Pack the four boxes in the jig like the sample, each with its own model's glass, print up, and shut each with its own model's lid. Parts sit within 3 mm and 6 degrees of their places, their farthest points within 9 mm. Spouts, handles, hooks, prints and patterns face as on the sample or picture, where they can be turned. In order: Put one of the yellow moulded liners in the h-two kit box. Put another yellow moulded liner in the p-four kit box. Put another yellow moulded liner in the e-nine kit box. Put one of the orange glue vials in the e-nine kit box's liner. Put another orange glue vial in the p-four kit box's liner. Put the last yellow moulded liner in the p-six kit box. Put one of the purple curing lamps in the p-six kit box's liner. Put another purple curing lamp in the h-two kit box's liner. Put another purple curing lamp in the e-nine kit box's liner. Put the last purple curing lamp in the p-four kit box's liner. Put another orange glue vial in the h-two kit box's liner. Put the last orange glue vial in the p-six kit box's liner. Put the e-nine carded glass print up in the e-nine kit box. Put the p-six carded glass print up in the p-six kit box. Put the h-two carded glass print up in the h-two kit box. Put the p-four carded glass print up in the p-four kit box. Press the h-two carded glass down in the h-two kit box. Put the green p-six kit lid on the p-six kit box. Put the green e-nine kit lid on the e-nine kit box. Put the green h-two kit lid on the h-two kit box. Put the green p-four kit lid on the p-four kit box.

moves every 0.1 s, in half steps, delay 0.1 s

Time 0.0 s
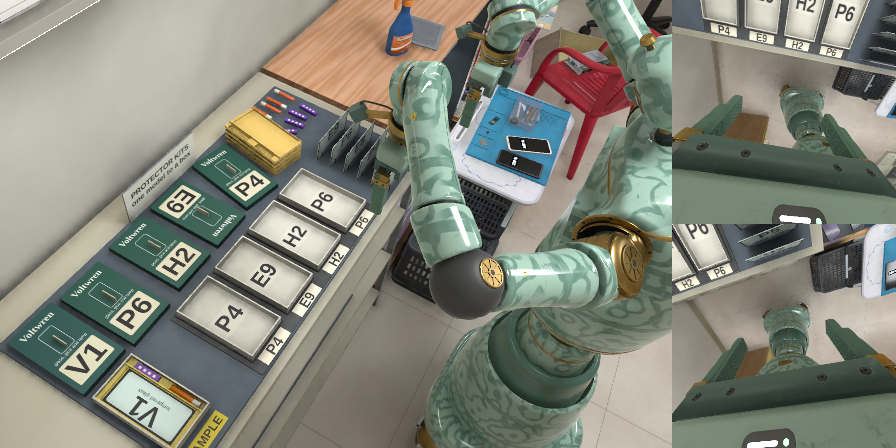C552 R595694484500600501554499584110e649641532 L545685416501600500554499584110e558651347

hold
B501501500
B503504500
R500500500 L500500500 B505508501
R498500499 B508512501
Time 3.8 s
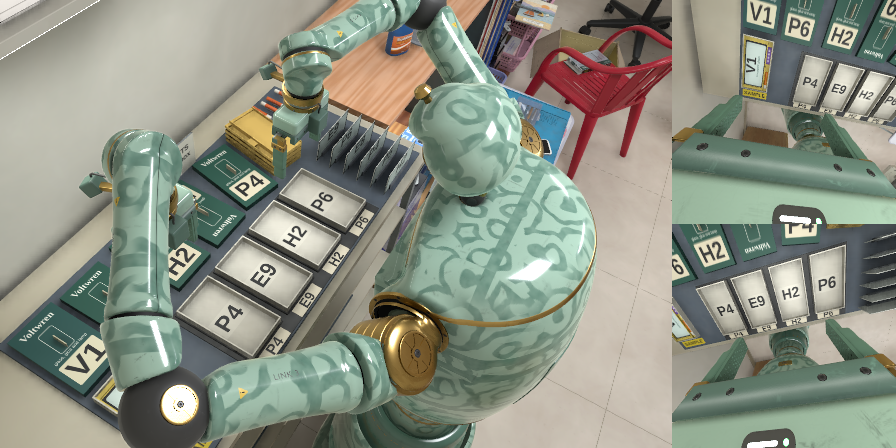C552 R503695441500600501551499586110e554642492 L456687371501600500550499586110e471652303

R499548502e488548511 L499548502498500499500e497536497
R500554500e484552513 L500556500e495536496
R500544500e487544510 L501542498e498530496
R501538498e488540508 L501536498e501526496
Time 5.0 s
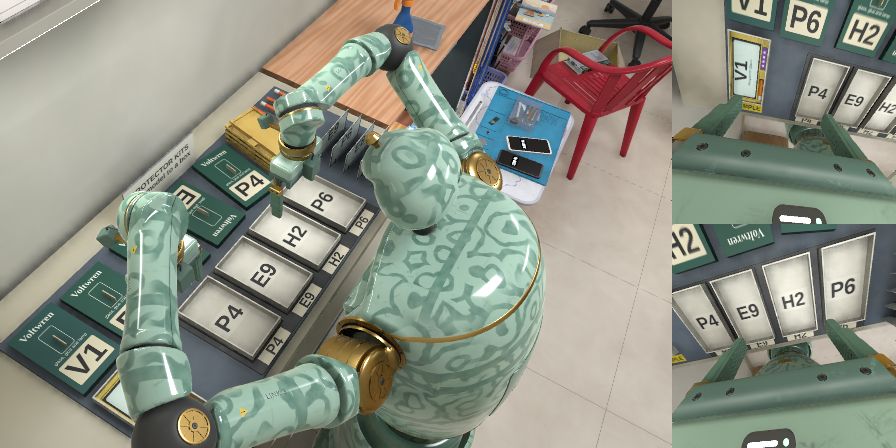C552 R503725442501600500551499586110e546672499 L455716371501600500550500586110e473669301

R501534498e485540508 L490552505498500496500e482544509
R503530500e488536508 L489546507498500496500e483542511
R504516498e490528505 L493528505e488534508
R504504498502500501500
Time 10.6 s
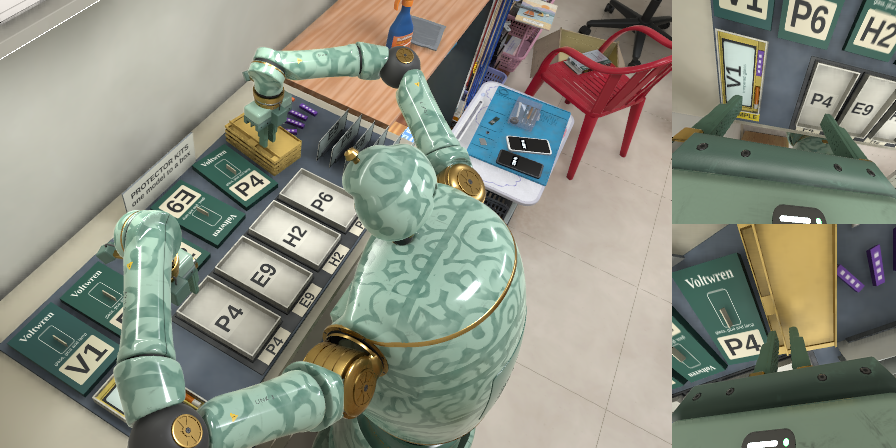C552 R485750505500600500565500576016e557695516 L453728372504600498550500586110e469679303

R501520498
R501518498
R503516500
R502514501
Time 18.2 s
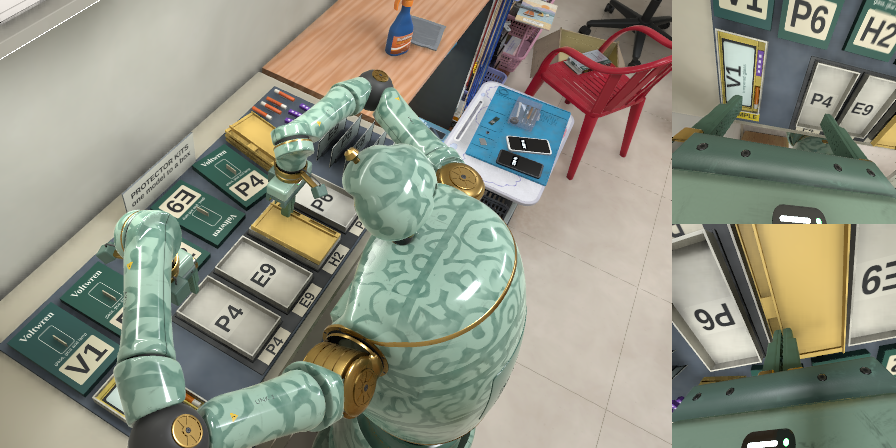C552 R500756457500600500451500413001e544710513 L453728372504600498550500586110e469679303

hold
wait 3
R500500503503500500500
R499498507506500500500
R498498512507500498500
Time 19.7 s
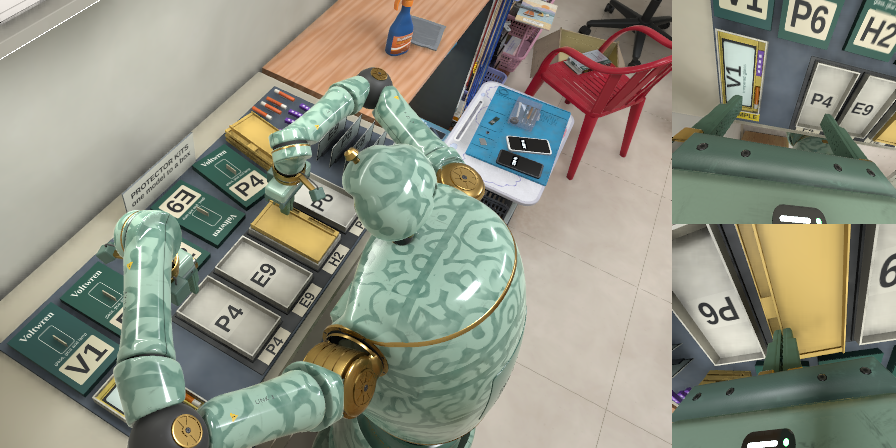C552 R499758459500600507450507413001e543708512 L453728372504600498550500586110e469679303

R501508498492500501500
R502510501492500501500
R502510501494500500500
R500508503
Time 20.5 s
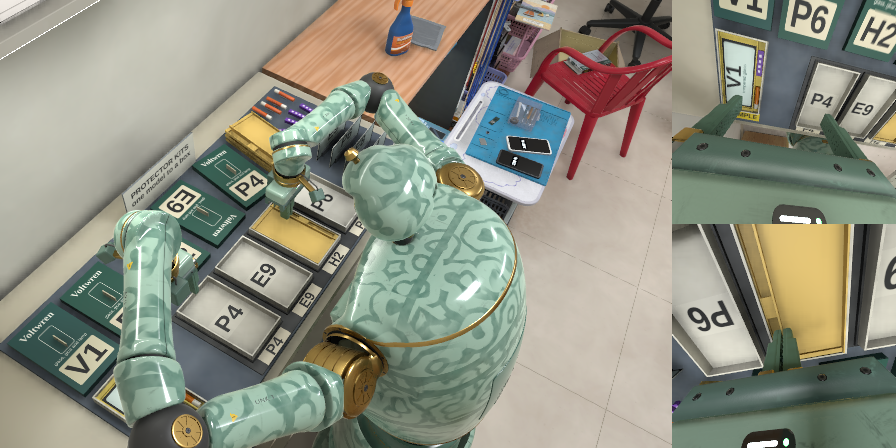C552 R499762460500600502450502413001e545713514 L453728372504600498550500586110e469679303

R503510500
R503508500
hold
R500500500
hold
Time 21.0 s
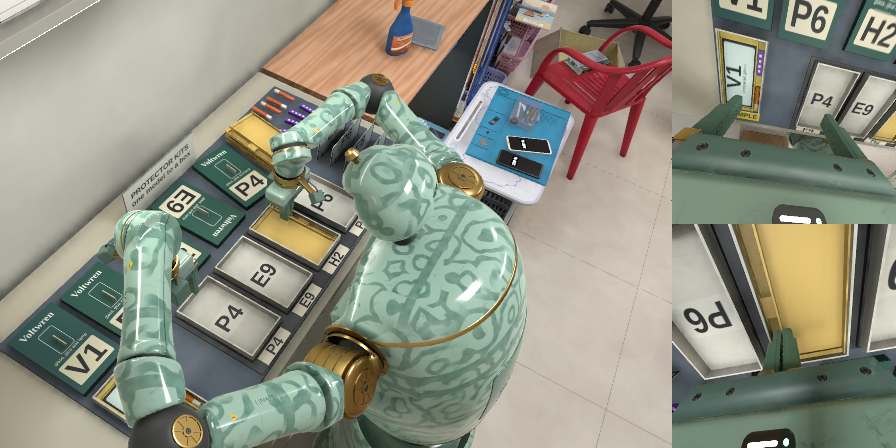C552 R499763460500600501450501413001e545714514 L453728372504600498550499586110e469679303

hold
R503500500
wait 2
R501500498500500500510 L494500482e499516486
R500496500500500500508 L483504462e497538469
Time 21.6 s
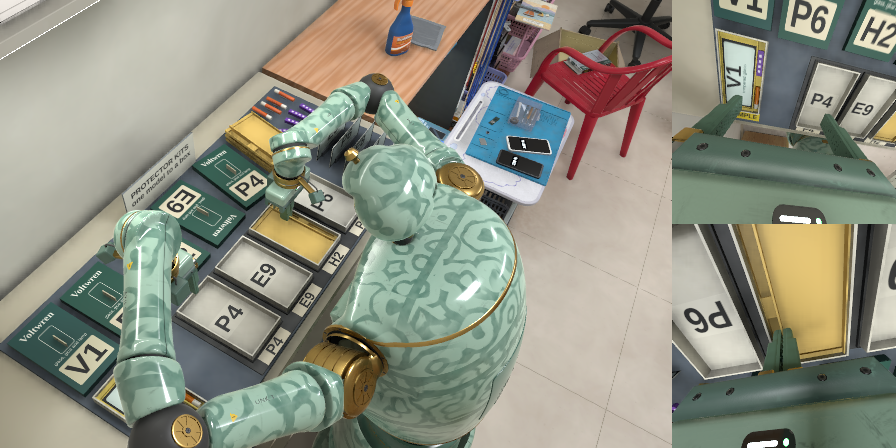C552 R499763460500600502450501413001e545714514 L453728372504600498550500586110e469679303

R499476502 L474508441500500503500e500554456
R495458512500500500516 L468510429502500504500e506562450
R481456541500504500500 L468510426e509562452
R464464571500508500500 L469514432500500503500e512552461
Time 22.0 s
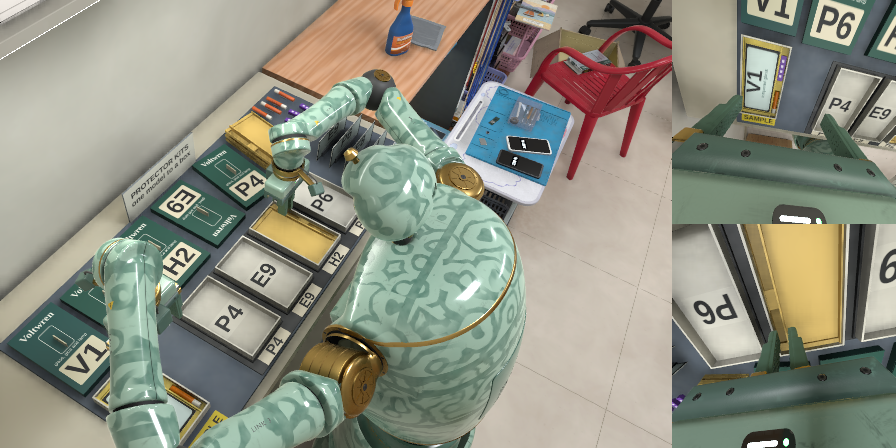C552 R498757462500600501450501413026e546711514 L447729359502600500550499586110e470690294

R455472588500508500500 L474514444e512542471
R454474592500508500500 L479510456e508536478
R455474593500510500500 L487508468499500502500
R454474592502510501500 L493504481
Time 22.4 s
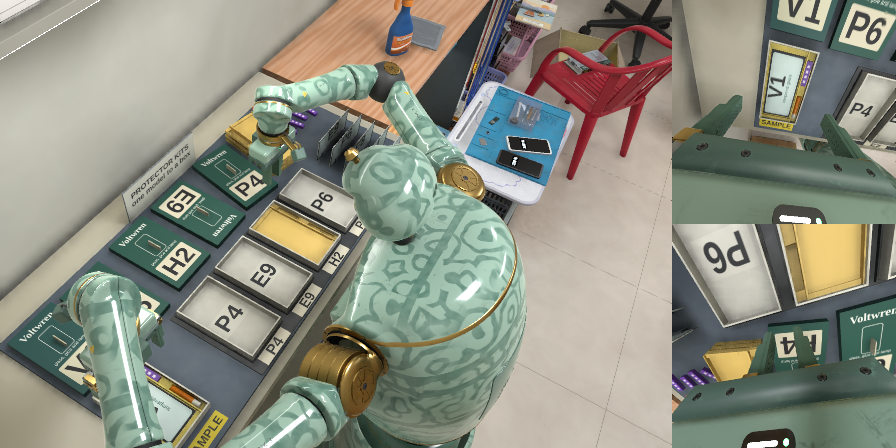C552 R488751481501600500445501417026e550706516 L441732348501600500550499586110e472701287

R453476593502510501500 L496502492
R453480593502510501500
R455490590502508501500
R458500585502506501500
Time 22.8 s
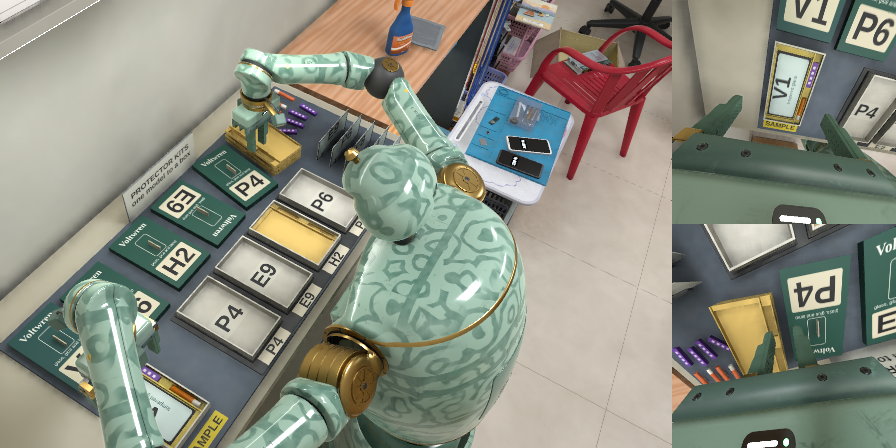C552 R478746501501600500438500421026e549702514 L440733346501600499551500586110e472702286

R464508571502506501500
R472512555502504501500
R482510537502504501500
R489506522
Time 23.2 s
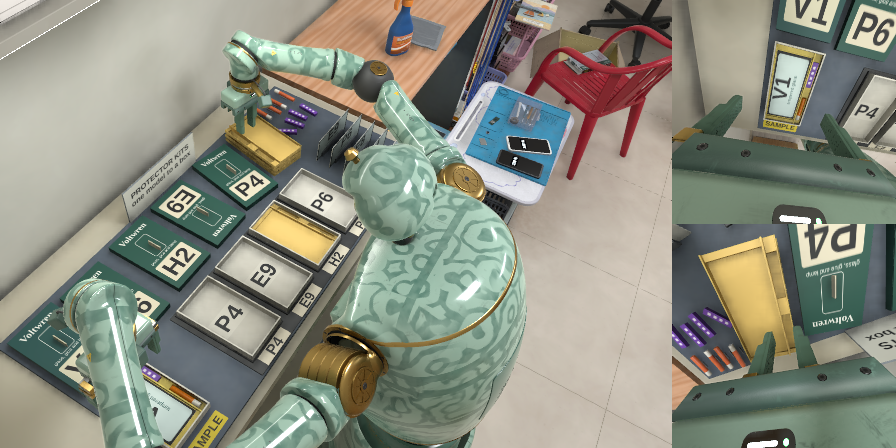C552 R471748515501600499435500424026e543702511 L440733346501600499551500586110e472702286

R495502509
hold
hold
hold
hold
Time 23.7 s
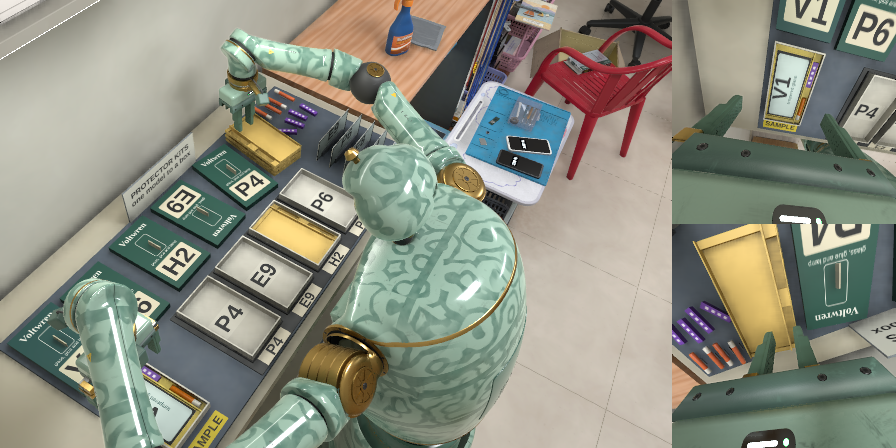C552 R470748517500600500435500424026e541703510 L440733346501600499551500586110e472702286

hold
R500498500
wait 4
L501498498
hold
L504498498
hold
hold
L500498500
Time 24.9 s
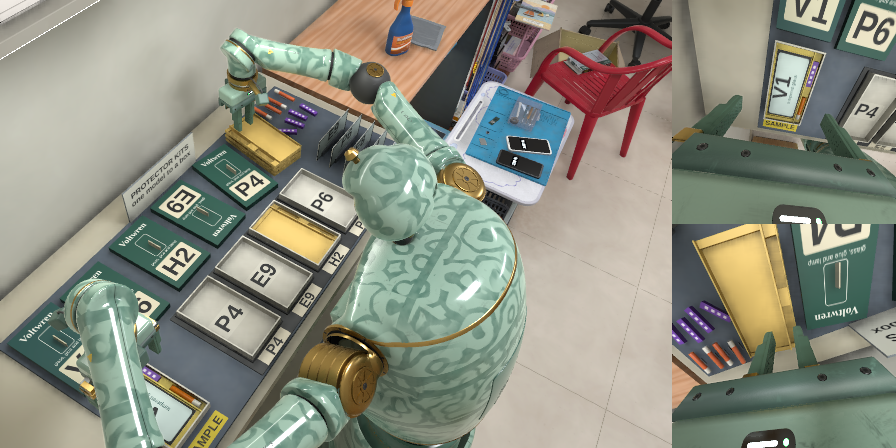C552 R470748517500600500435500424026e541703510 L441733346501600499551500586110e473702286

R500502500500500500490
R497510500
R496520499
R494522500500498500500
R494520500
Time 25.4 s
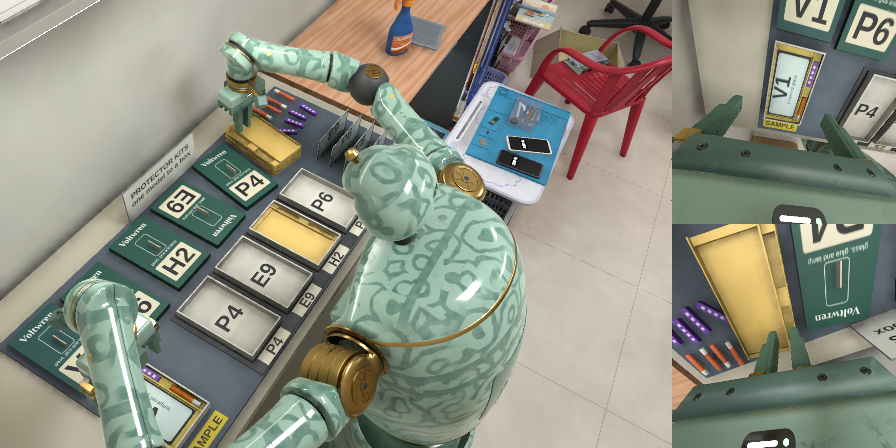C552 R469751517500600500435500424016e540704509 L440733346501600499551500586110e473702286

R497524500
R500528500
R503518500
hold
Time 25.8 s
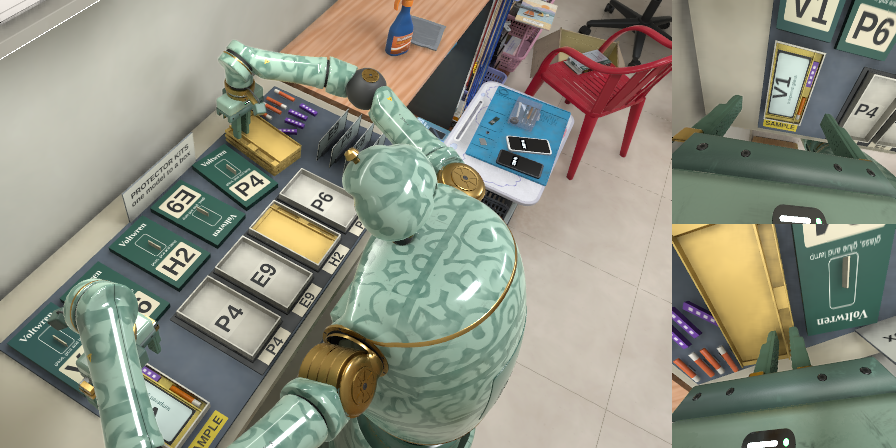C552 R468757518500600500436500423016e540707510 L440733346501600499551500586110e473702286

hold
R500500500500500500484
R500500500
hold
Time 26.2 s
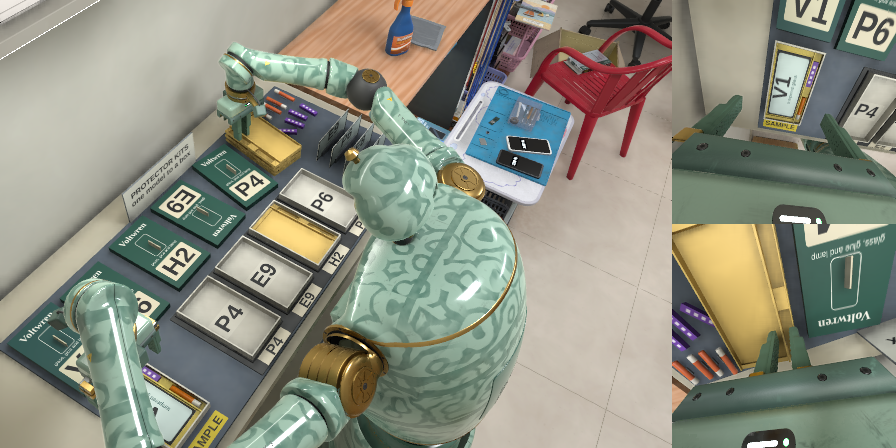C552 R468757518500600500436500424008e540708510 L440733346501600499551500586110e473702286

hold
R501496498
R503478497
R502462494500498500500
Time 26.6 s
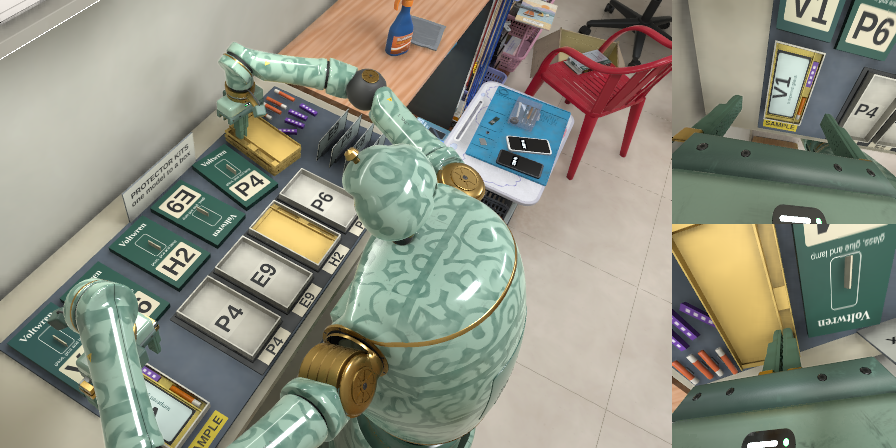C552 R468757518500600500436500424001e540708510 L440733346501600499551500586110e473702286

R503468484500490500500
R503482474500480500500
R506492465500470500500
R506496455500464500500
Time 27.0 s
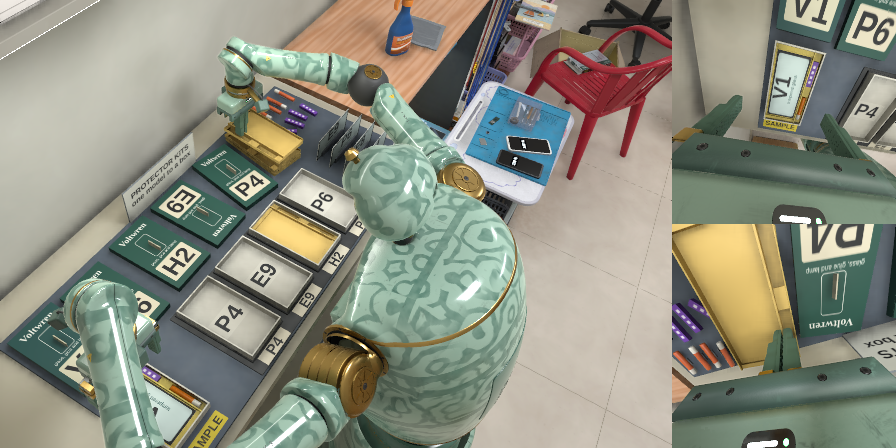C552 R469751513500600500444500417001e540704509 L440733346501600499551500586110e473702286

R508498450500462500500
R508500450500462500500
R508500450500464500500
R508500450498462499500
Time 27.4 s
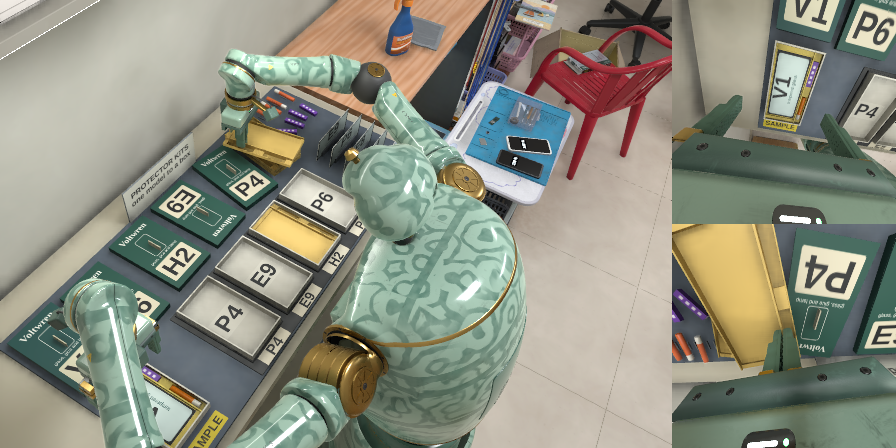C552 R470751503500600501470501405001e542703510 L440733346501600499551500586110e473702286

R507498451497462500500
R507498451499462502500
R508498450500462500500
R507498448500464500500
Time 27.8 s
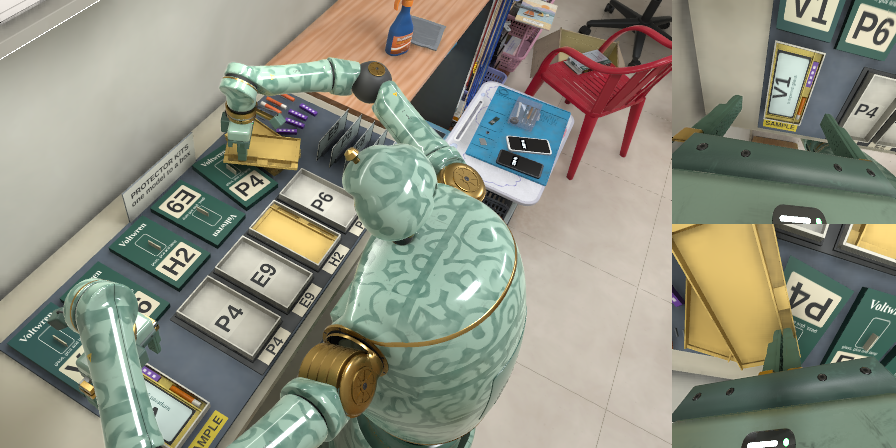C552 R472751492500600500499500400001e542702510 L440733346501600499551500586110e473702286

R506500450500464500500
R507500451498462499500
R508498450498462499500
R508498450500462500500
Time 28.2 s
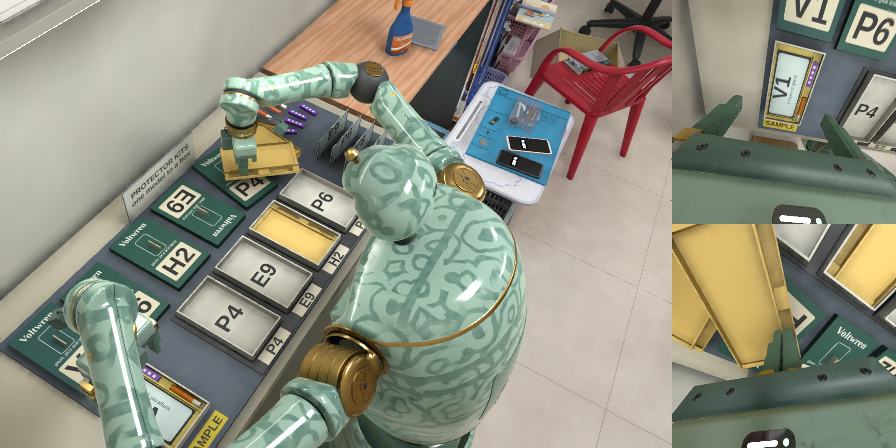C552 R473752481501600500528500404001e540701508 L440733346501600499551500586110e473702286

R508500450500462500500
R507500451500464500500
R507500451500464500500
R508500450499462502500
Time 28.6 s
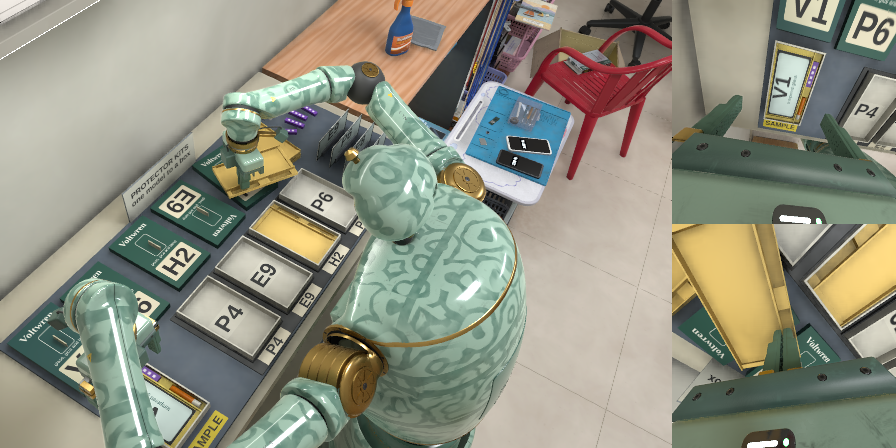C552 R474752470500600501554500416001e537700506 L440733346501600499551500586110e473702286

R507498448499462502500
R507498451498462499500
R508498450500462500500
R508500450500462500500
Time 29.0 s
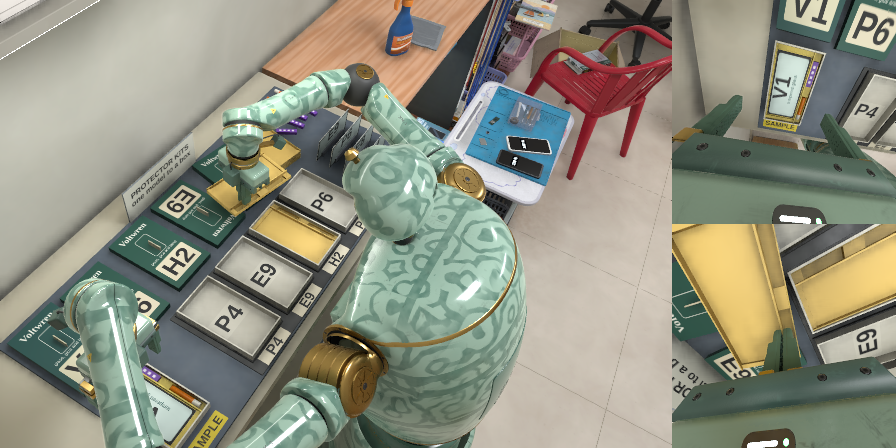C552 R476752459500600500576500435001e534699503 L440733346501600499551500586110e473702286

R508500450500462500500
R506498450500464500500
R507498451500464500500e478506479
R509500452500462500500e481506482
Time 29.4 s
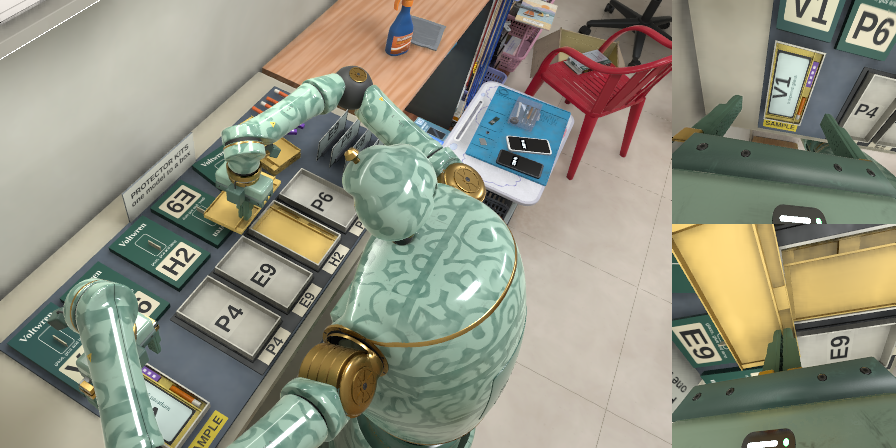C552 R477752448500600501591500459001e530698498 L440733346501600499551500586110e473702286

R507500454497462500500e483500480
R506498455497464500500e484496479
R506498455500464500500
R507500454502464501500
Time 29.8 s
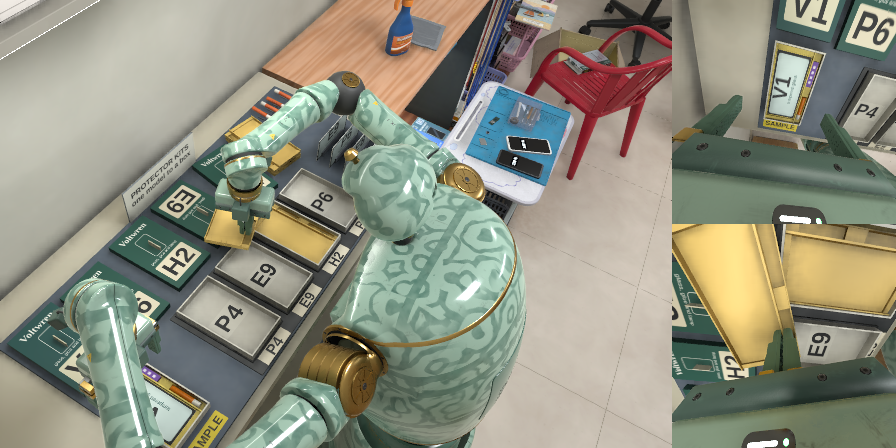C552 R478752438500600500599500487001e526698494 L440733346501600499551500586110e472702286

R508500450500464500500
R510500445500462500500
R507500445499462502500
R507498448499462502500
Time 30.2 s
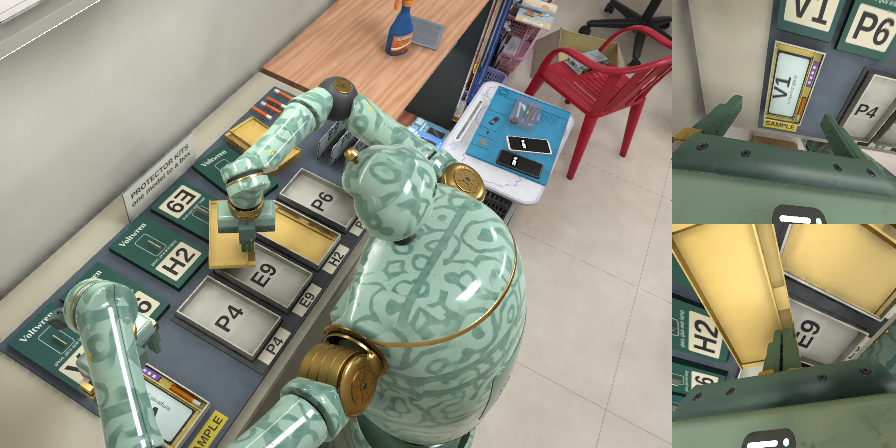C552 R480752427500600501599500516001e521697487 L440733346501600499551500586110e472702286

R507498451500464500500
R509500452500464500500
R509502452500462500500
R507502454499462502500
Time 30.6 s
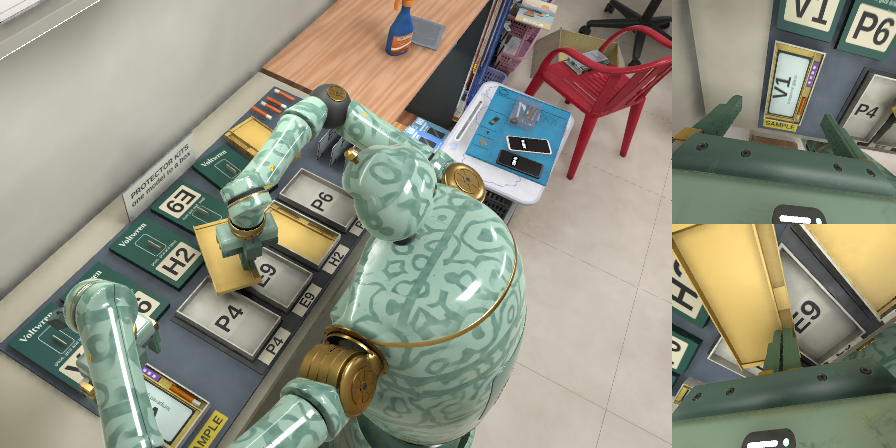C552 R481753416500600501590500543001e518696479 L440733346501600499551500586110e472702286

R507502454499464502500
R507504451500464500500
R507506448500464500500
R508508447500464500500
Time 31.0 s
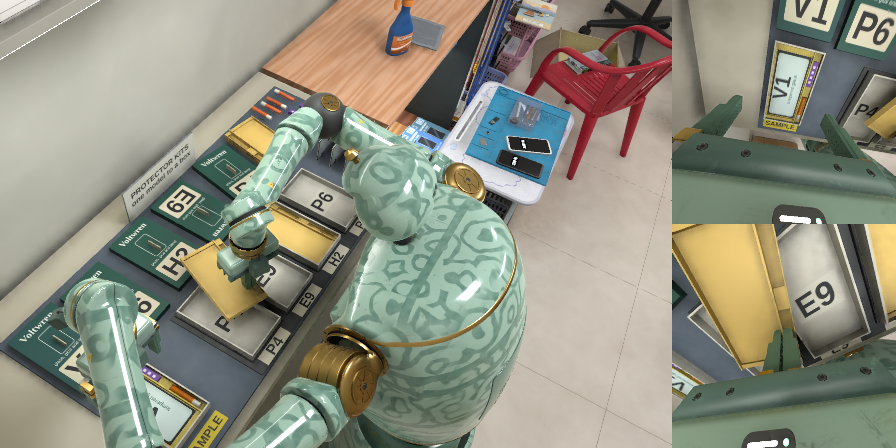C552 R483754405500600501574500567001e515695471 L440733346501600499551500586110e472702286

R508508450499464502500
R507508454499466502500
R506508465500474500500
R504504480500482500500
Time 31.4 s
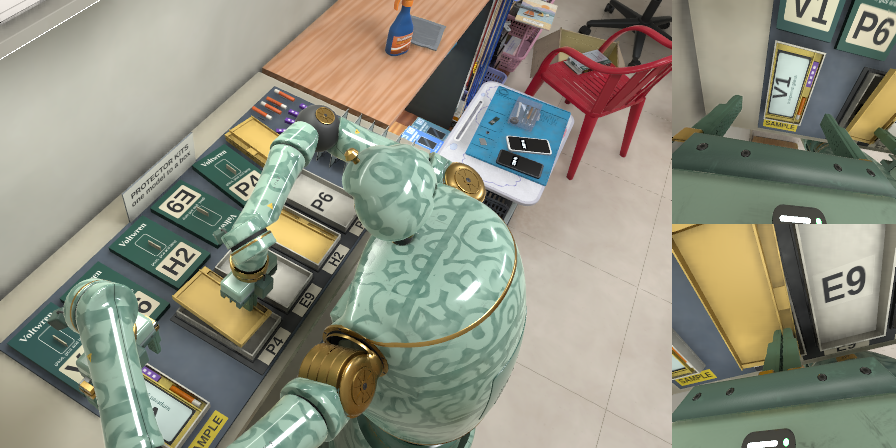C552 R484756395500600500554500584001e512696462 L440733346501600499551500586110e472702286

R503502490
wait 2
R500498500
hold
R500498500500498500500
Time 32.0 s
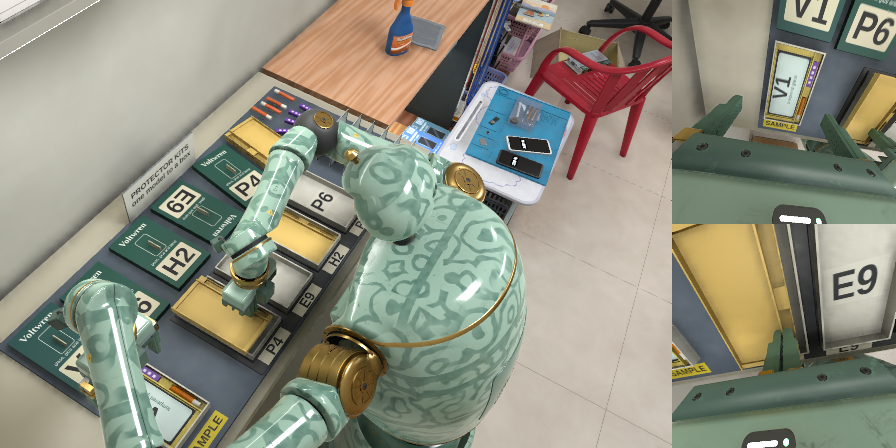C552 R484756393500600500550500587001e511696459 L440733346501600499551500586110e473702286

hold
hold
R503500500
R507498504501500498500
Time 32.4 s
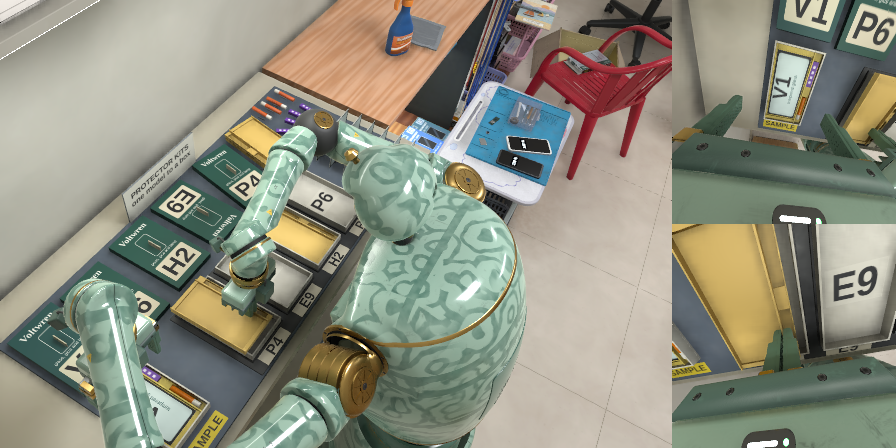C552 R484756393500600500549500587001e511696459 L440733346501600499551500586110e473702286

R510498506503500497500
R512498505504500495500
R513498506504500495500
R512500507504498495500
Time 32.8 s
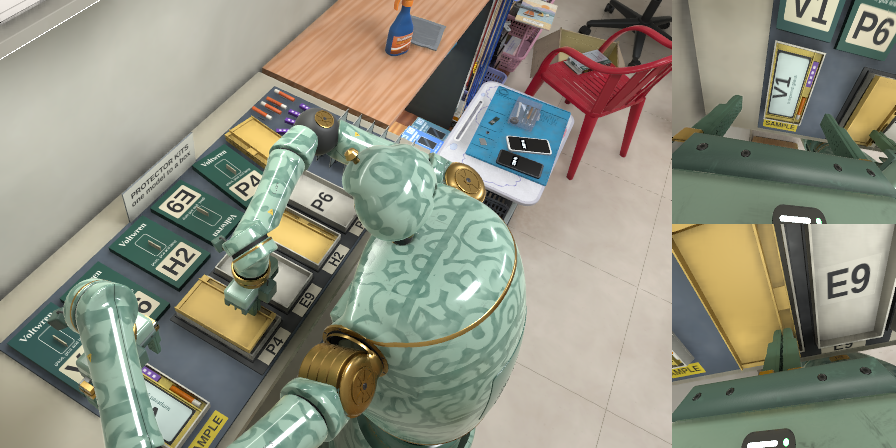C552 R486756394503600502549497587001e511695459 L440733346501600499551500586110e473702286

R509502505
R504506501501500498500
R500508500
R496506499
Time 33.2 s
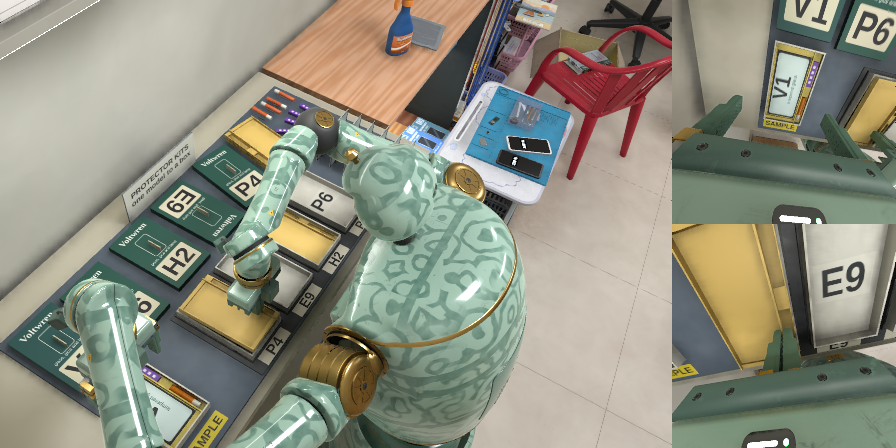C552 R488757395505600504548494587001e512695459 L440733346501600499551500586110e473702286

R494502498
R496504499497500503500
R497508500496500507500
R500510500495500509500
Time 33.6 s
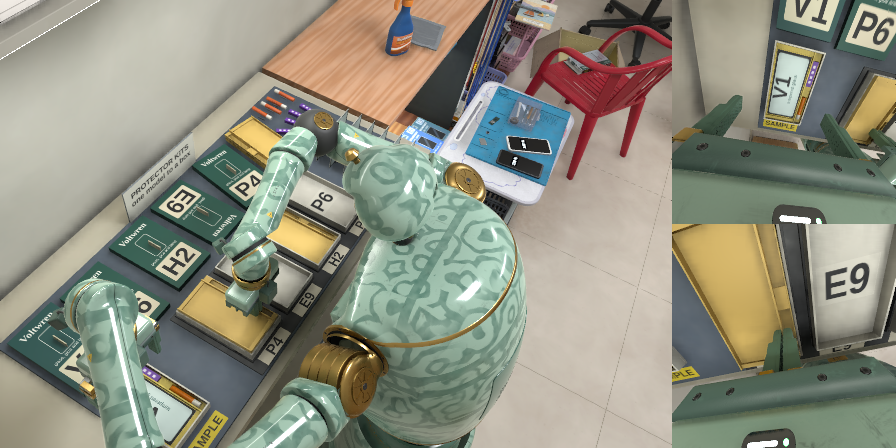C552 R487758394503600503549496587001e511696459 L441732346501600499551500586110e472702286

R500510500
R503508500
R504510501499498502500
R504510501
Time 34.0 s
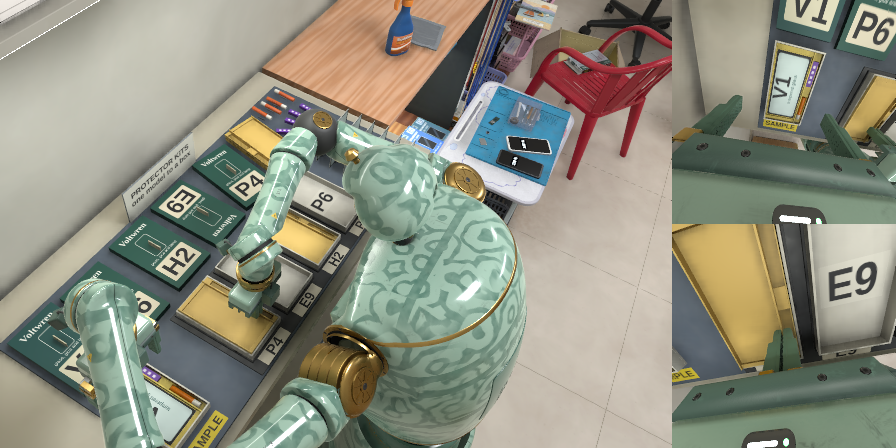C552 R487761394500600501549499587001e511698461 L440733346501600499551500586110e473702286

R503510500
R501510498
R500510500
R500508500
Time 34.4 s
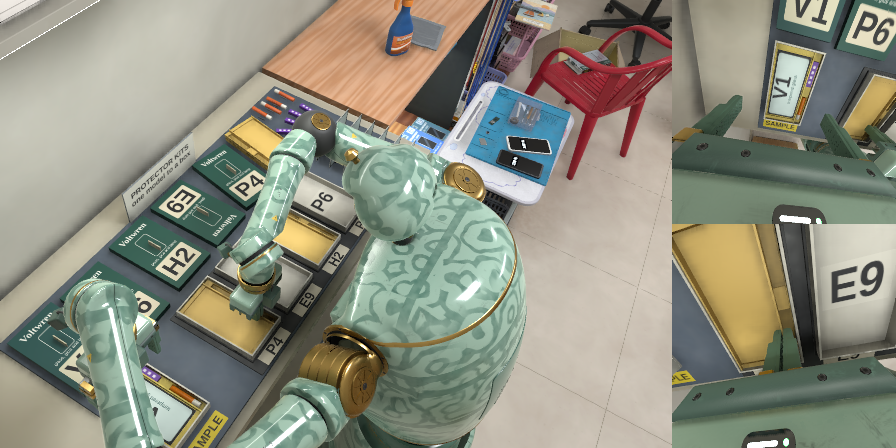C552 R487763395500600501549499587001e511699462 L440733346501600499551500586110e472702286

hold
R502508501
hold
R500500500
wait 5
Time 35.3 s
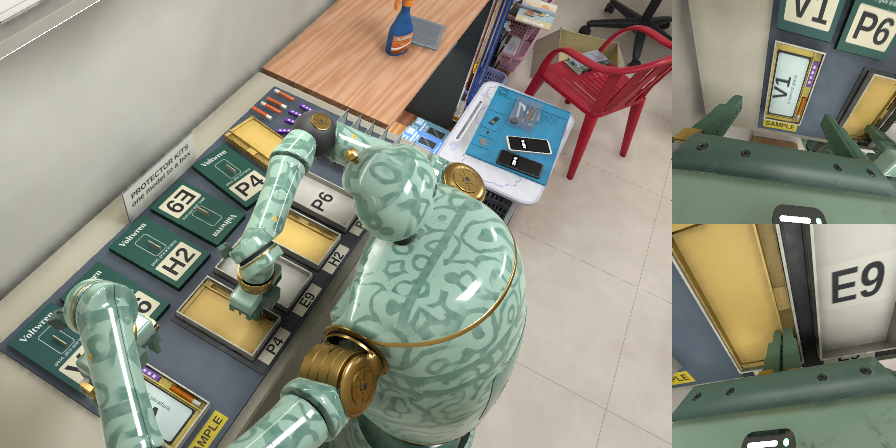C552 R487763395500600501549499587001e511699462 L440733346501600499551500586110e472702286

R503500500500500500510
R503500500500500500508
hold
hold
R500490503
